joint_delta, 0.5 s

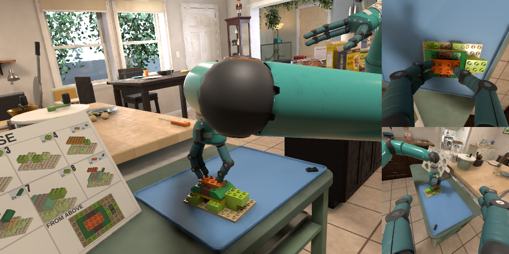R joints 97 38 -4 134 79 -92 112, 389 20 1173, 36 86 -37, 93 -31 18, 126, tips 0 -75 146, 12 74 147, -12 74 147. L joints 85 101 -53 111 -80 85 -130, 458 392 883, 4 0 -100, -97 -26 -3, 37, tips 0 24 145, 12 -31 147, -12 -31 146. Torso joints 370. Base. Camera -44 749 1182, 82 -50 -27, -54 -83 -10

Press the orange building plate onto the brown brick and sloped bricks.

R500499498498499501498500 L485494493498491481499485t500468485i500527491m500527491
